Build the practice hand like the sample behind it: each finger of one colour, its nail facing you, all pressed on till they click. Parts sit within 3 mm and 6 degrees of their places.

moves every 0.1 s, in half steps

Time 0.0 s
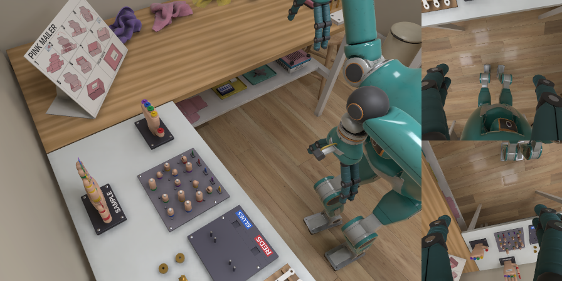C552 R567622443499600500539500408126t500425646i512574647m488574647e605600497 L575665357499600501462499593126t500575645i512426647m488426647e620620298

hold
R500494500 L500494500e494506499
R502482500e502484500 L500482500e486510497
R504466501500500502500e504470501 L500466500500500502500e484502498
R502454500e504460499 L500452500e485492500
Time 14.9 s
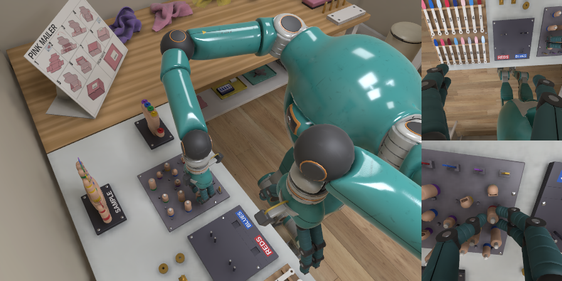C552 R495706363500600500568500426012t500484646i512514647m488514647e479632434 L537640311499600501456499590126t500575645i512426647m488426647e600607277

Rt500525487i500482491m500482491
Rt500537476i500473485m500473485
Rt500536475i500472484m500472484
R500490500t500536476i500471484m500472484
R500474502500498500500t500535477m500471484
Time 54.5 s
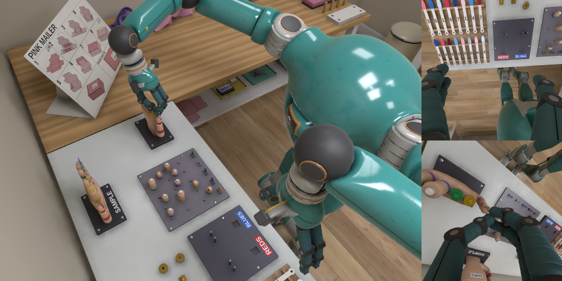C552 R462673416524597491591474466000t500496644i512505646m488503645e484619486 L537640311499600501456499590126t500575645i512426647m488426647e600607277

hold
R500502500498502501500
R500504500497504503500
R500506500497504503500
R500506500
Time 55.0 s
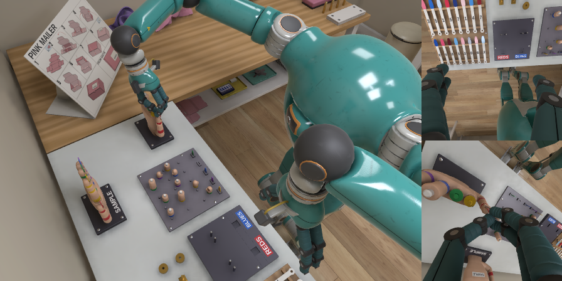C552 R462674416522597489590475465000t500496644i512505646m488503645e484619488 L537640311499600501456499590126t500575645i512426647m488426647e600607277

R498508500
R497512497
R499512498
R500510500
R500510502
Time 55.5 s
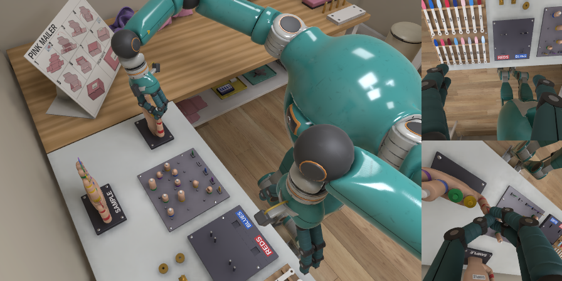C552 R462677415522597489590475465000t500496644i512505646m488503645e484620487 L537640311499600501456499590126t500575645i512426647m488426647e600607277

R500510502t500509496i500490495
hold
hold
R500502500500512500500t500513493i500487493m500490495
R498500501500524500500t500523485i500479488m500482490
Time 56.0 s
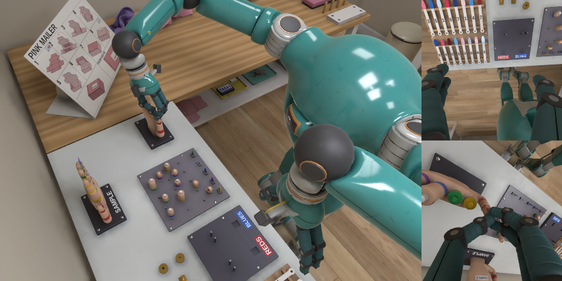C552 R462678416521597487588475459000t500497644i512504646m488502645e484620488 L537640310499600501456499590126t500575645i512426647m488426647e600607277

R496500501500530500500t500531476i500472482m500475484
R494502500500530500500
R494502500500528502500t500530476i500474483
R494502499500526502500t500529478m500481488
R494506499t500528478
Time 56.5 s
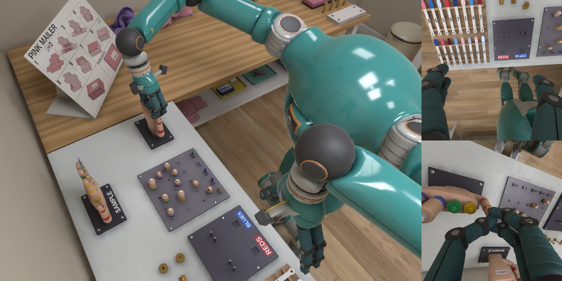C552 R461678416518597483576475440000t500500642i512504645m488497642e486620491 L537640311499600501456499590126t500575645i512426647m488426647e600607277

R494512499498506500500
R494518499
R492522498500500502500
R492520498
R495520497
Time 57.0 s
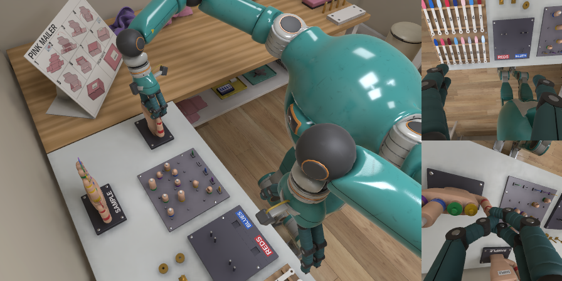C552 R461679416518597482574475438000t500502641i512505645m488495642e486621492 L537640311499600501456499590126t500575645i512426647m488426647e600607277

R495518495
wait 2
R495510495
R497502495t500525481i500472484
R499498496
R499494496e504488501
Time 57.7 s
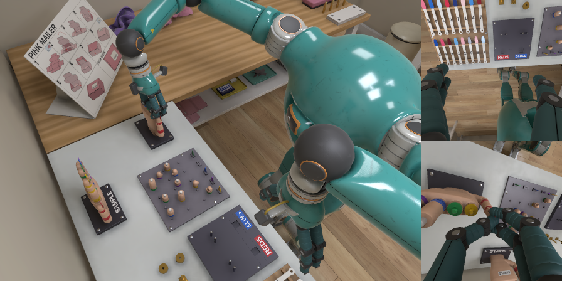C552 R461679416518597482574475438000t500503641i512505645m488494641e486620492 L537640311499600501456499590126t500575645i512426647m488426647e600607277

Re502492500
hold
hold
hold
R497498497t500522483i500476486m500488492
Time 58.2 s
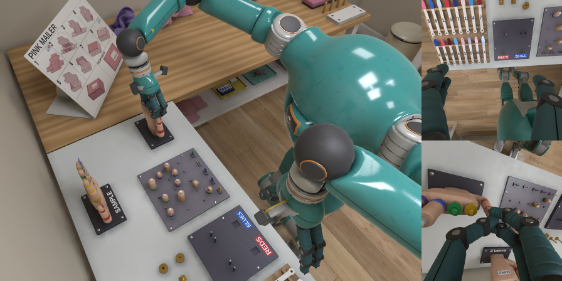C552 R461679416518597482574475438000t500502641i512504645m488494641e486620492 L537640311499600501456499590126t500575645i512426647m488426647e600607277

R497500497t500508494i500489494m500500499
Rt500489503i500505500m500515504
Rt500482504i500510501m500520505
Rt500480505i500511502
R499498496t500483505i500512502
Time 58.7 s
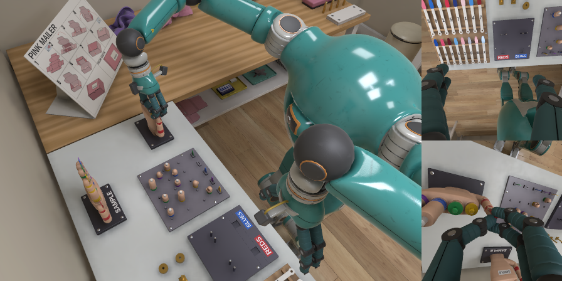C552 R460679416517597482574475438000t500498640i512508645m488498641e486620492 L537640311499600501456499590126t500575645i512426647m488426647e600607277

R501492496t500487505i500510502
R500484498i500507501
R500478500i500499500
R500474500
R500474500i500496500
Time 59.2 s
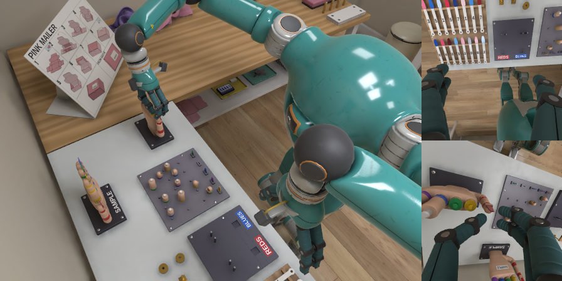C552 R461675416517597482575475438015t500484646i512517647m488515646e487618492 L537640311499600501456499590126t500575645i512426647m488426647e600607277

R500478500
R500488500
hold
hold
R499498489t500496500i500504500m500504501
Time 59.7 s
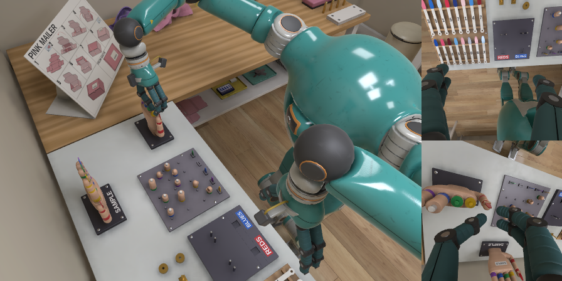C552 R461672416517597482575475438014t500484646i512515647m488515646e487618491 L537640311499600501456499590126t500575645i512426647m488426647e600607277

R498496475502500500500
R498506458505500503500t500497500m500504500
R498518444507500506500
R496530427508500508500
R496540417510500511500e475506419
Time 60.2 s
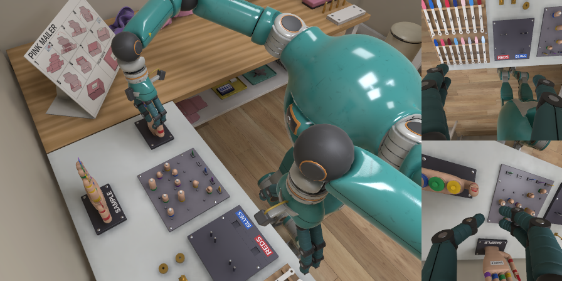C552 R460675403514598486575481437022t500480646i512519647m488519647e482619479 L537640311499600501456499590126t500575645i512426647m488426647e600607277

R497546413511500513500e478508408
R497550413511500513500e482512401
R497552415511500513500
R497554421510500511500
R498548435508500508500
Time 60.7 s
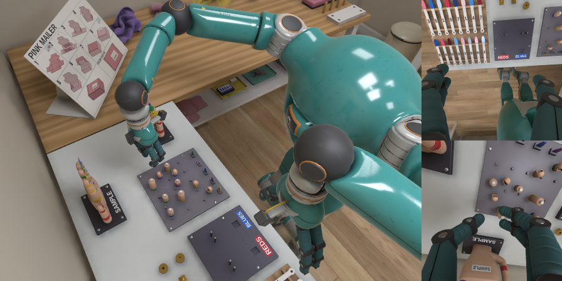C552 R459689380503600497577495436022t500480646i512519647m488519647e477623453 L537640310499600501456499590126t500575645i512426647m488426647e600607277

R498544452505498505500
R497534472501498504500
R499526487501500502500
R501514496
hold
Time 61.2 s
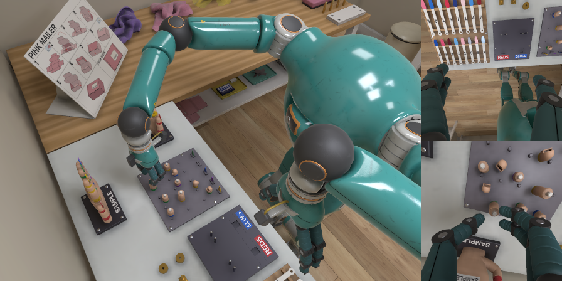C552 R458697373501600500577500436022t500480646i512519647m488519647e478627443 L537640311499600501456499590126t500575645i512426647m488426647e600607277

hold
R500514500498500501500
R503526497
R502530499
R500524498
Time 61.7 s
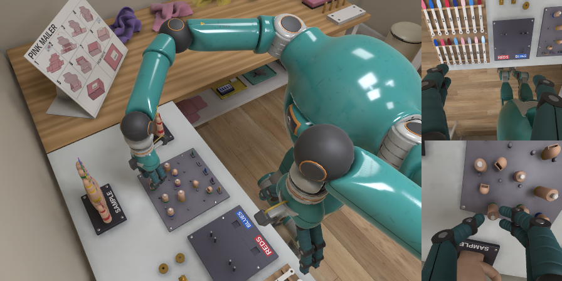C552 R459701372500600499577500436022t500480646i512519647m488519647e477629443 L537640311499600501456499590126t500575645i512426647m488426647e600607277

R500516500
R500506500
hold
hold
Rt500506500i500494500m500495500
hold
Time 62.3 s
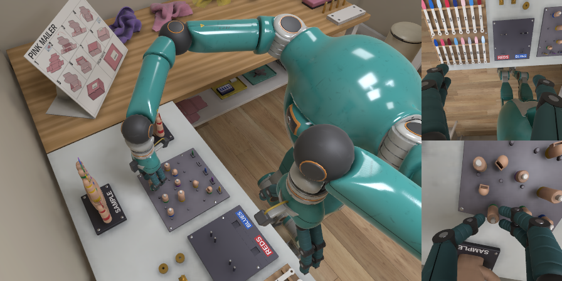C552 R459704372500600499577500436017t500483646i512517647m488517647e477630443 L537640311499600501456499590126t500575645i512426647m488426647e600607277

Rt500506500i500494500m500495500
Rt500506500i500493499m500495500
Rt500501499i500498499m500498500
Rt500515493i500488495m500489496
Rt500528484i500477489m500479490
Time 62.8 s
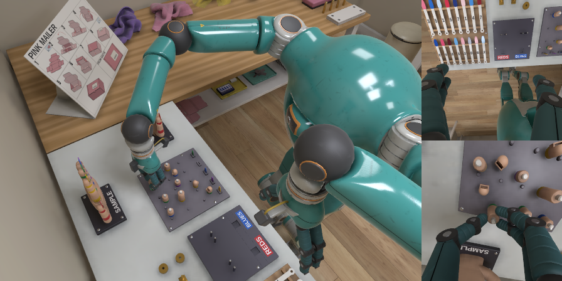C552 R459703372500600499577500436010t500487645i512513647m488514647e477630443 L537640311499600501456499590126t500575645i512426647m488426647e600607277

Rt500537475i500470483m500471484
R500492500
R500478502i500470484m500471484
R499462514500494500500t500534477
R498450532500486500500
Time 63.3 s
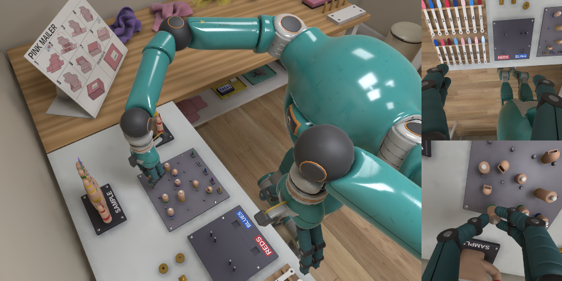C552 R459698374500600499579500439007t500489644i512512646m488513646e477628445 L537640310499600501456499590126t500575645i512426647m488426647e600607277

R495440552500476498500
R492436572501466496500
R493434585501456496500
R492436591501450494500
R492438591501450494500
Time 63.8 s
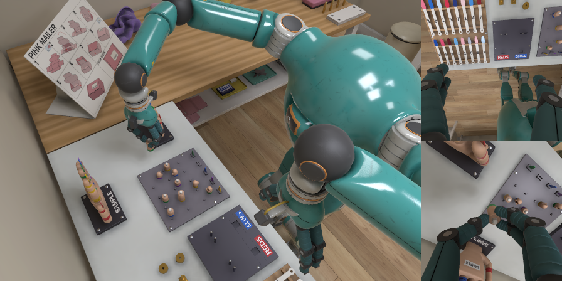C552 R456680396503600500596498472007t500489644i512512646m488513646e478620464 L537640311499600501456499590126t500575645i512426647m488426647e600607277

R491442593500448494500
R491444593500450494500e523476574
R491448595499454496500e527476573
R493456587499460496500
R493468577499470496500t500533478i500470483m500470483
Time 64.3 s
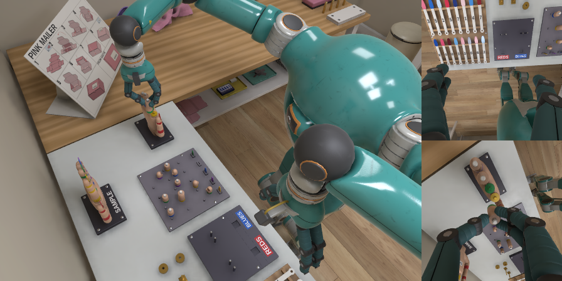C552 R454666421506600500599494514007t500489644i512512646m488513646e485614485 L537640311499600501456499590126t500575645i512426647m488426647e600607277

R494486556500480498500
R498504534500490498500
R498512516500496498500
hold
hold
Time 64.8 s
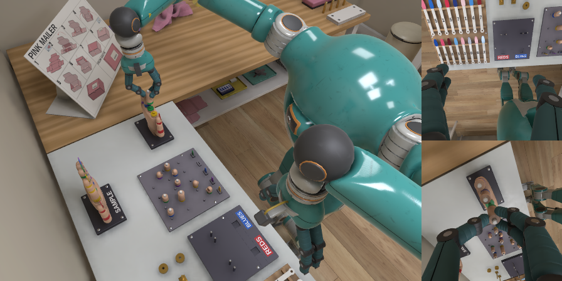C552 R454667427507600501597493521007t500489644i512512646m488513646e487615491 L537640310499600501456499590126t500575645i512426647m488426647e600607277

R500500500
hold
R498504500
R496510501
R495514503
R498514501
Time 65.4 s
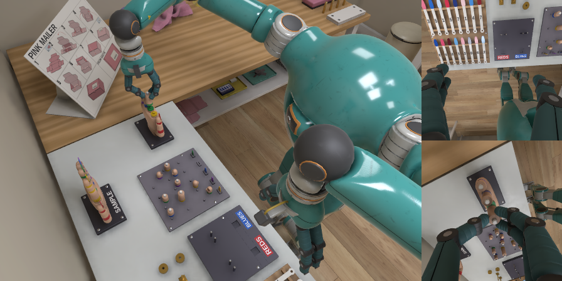C552 R453669428507600501598493521007t500489644i512512646m488513646e487615491 L537640311499600501456499590126t500575645i512426647m488426647e600607277

R498512500
R500510500
R500510500
R500510500
R500508500
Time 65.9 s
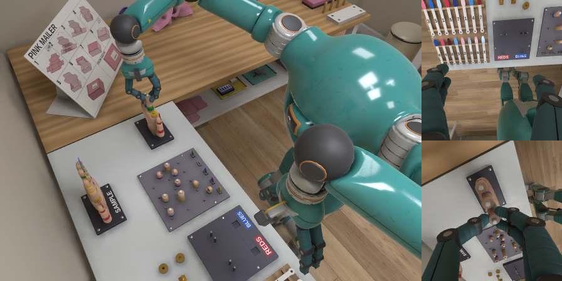C552 R453672428507600501598493521007t500489644i512512646m488513646e487616491 L537640311499600501456499590126t500575645i512426647m488426647e600607277

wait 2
R500500500
hold
R500506500
R500516500t500533479
R500522500
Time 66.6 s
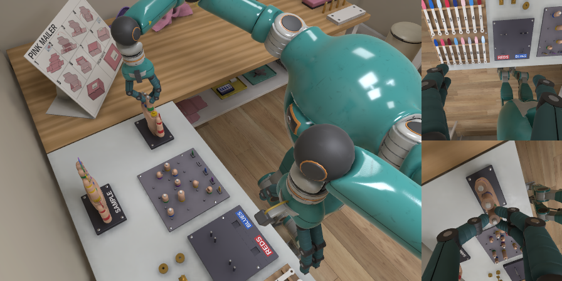C552 R453673428507600501598493521007t500489644i512512646m488513646e487617491 L537640311499600501456499590126t500575645i512426647m488426647e600607277

R500528500
R500532502t500534477i500471484m500472485
hold
R500524500
R500512500
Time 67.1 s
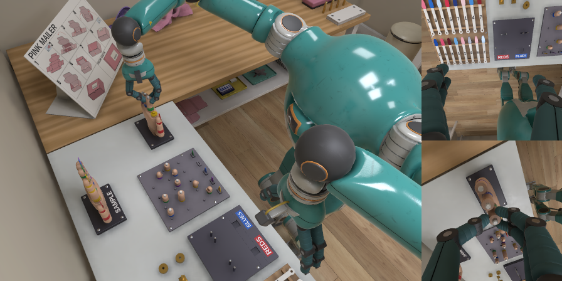C552 R453673428506600500598494521007t500489644i512513646m488514646e487617491 L537640311499600501456499590126t500575645i512426647m488426647e600607277

R500504500
R500498500
R500494500
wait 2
R500496500t500518491i500484494m500485494
Rt500500499i500499500m500499500
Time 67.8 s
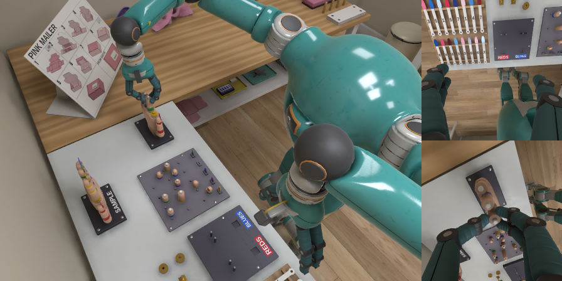C552 R453673428507600501598493521008t500489644i512513647m488514646e487617491 L537640311499600501456499590126t500575645i512426647m488426647e600607277

R500484500t500499500i500501500m500501500
R501470496t500498500i500502500m500502500
R509458482t500498499i500503499m500503499
R517464463502502500500t500496501i500504500m500503500
R526484438501504502500t500495501e487484460
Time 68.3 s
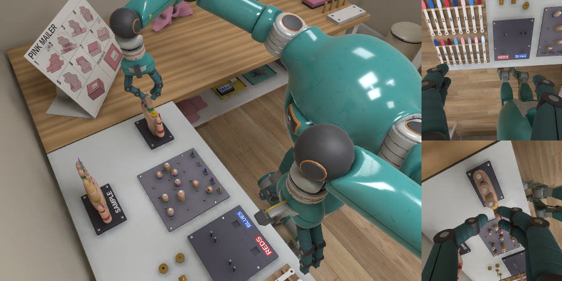C552 R455665422506600501598494520016t500484644i512517647m488518646e486615488 L537640311499600501456499590126t500575645i512426647m488426647e600607277

R535506418500506502500t500496501i500502500
R539520411500508502500t500497501m500501500
R539530411501508504500i500501500
R538538413501508504500
R538542415500510502500t500499500
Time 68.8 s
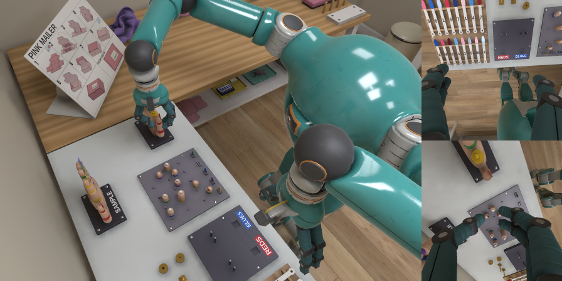C552 R466672398504600501599496513021t500481645i512518647m488519646e481615472 L537640311499600501456499590126t500575645i512426647m488426647e600607277

R535544416499510504500
R535546416499508504500
R535548418499508504500e494512424
R535552418499508504500
R532552421497508503500
